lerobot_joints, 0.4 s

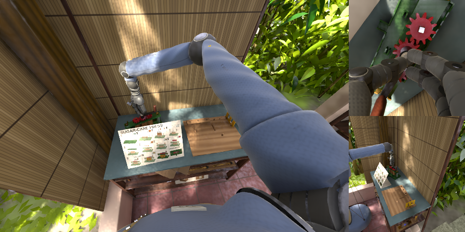R joints 97 6 -113 76 -70 11 121, 850 93 225, 1 0 -100, 76 65 1, 0, tips 0 -10 177, 15 9 178, -15 9 178. Torso joints 879. Base. Head -13 46. Camera 137 -20 875, 68 -15 -72, -22 -98 0
{"j1.pos": 97.1, "j2.pos": 5.7, "j3.pos": -112.8, "j4.pos": 76.0, "j5.pos": -69.8, "j6.pos": 11.5, "j7.pos": 120.6, "grip.pos": 0, "thumb_x.pos": 0.0, "thumb_y.pos": -10.3, "thumb_z.pos": 176.6, "index_x.pos": 15.2, "index_y.pos": 9.3, "index_z.pos": 177.8, "middle_x.pos": -15.2, "middle_y.pos": 8.9, "middle_z.pos": 177.8, "t1.pos": 878.5, "forward.pos": 0.0, "left.pos": 0.0, "turn_left.pos": 0.0, "pan.pos": -12.7, "tilt.pos": 45.7}

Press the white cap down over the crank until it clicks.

{"j1.pos": 96.3, "j2.pos": 5.3, "j3.pos": -113.9, "j4.pos": 75.2, "j5.pos": -68.9, "j6.pos": 11.5, "j7.pos": 120.4, "grip.pos": 0, "thumb_x.pos": 0.0, "thumb_y.pos": -2.7, "thumb_z.pos": 173.6, "index_x.pos": 15.2, "index_y.pos": 3.7, "index_z.pos": 176.1, "middle_x.pos": -15.2, "middle_y.pos": 3.3, "middle_z.pos": 176.1, "t1.pos": 876.7, "forward.pos": -0.1, "left.pos": 0.0, "turn_left.pos": 0.0, "pan.pos": -12.6, "tilt.pos": 45.7}
